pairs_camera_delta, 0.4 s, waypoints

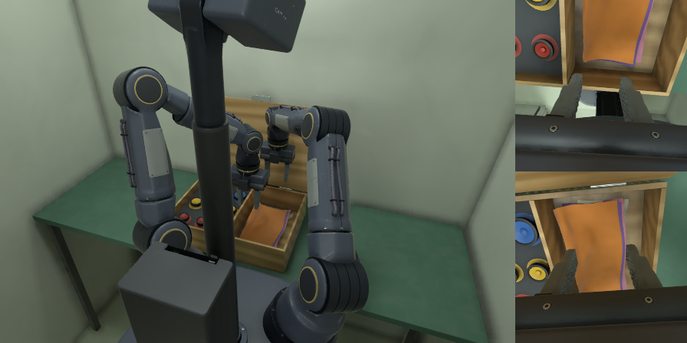R 68 16 1181, 1 84 54, 94 17 -28, 55. L -28 97 1046, 0 84 54, 94 18 -28, 42. Base. Camera 846, 0 -84 -54

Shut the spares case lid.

R: position x=-9 y=-35 z=-8 rotation rx=+6.0 ry=+1.2 rz=-1.8 grip=+35 | L: position x=-92 y=-20 z=+13 rotation rx=-0.1 ry=+0.1 rz=-0.1 grip=+47 | base forward=+0 left=+0 turn_left=+0.0
